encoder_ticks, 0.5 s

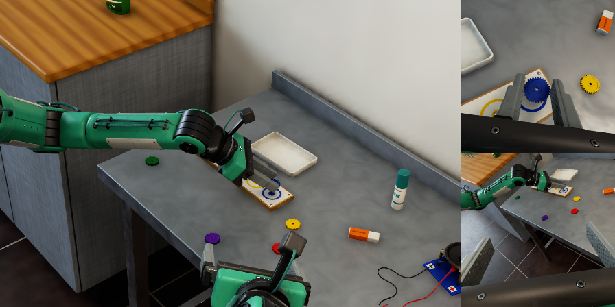R joints 57 20 -23 96 -77 89 -23, 590 -50 334, -12 92 -37, 98 5 -20, 110. L joints 4 50 -2 113 29 -61 -151, 616 473 53, 78 11 -62, 13 -99 -1, 31. Torso joints 579. Camera 598 -798 1093, -4 79 -61, 100 8 3
2693,2281,1789,3137,1171,3059,1781,110,2097,2612,2031,3339,2374,1351,334,31,579

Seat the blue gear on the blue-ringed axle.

2694,2281,1789,3136,1171,3059,1781,110,2093,2608,2029,3336,2369,1357,333,22,579
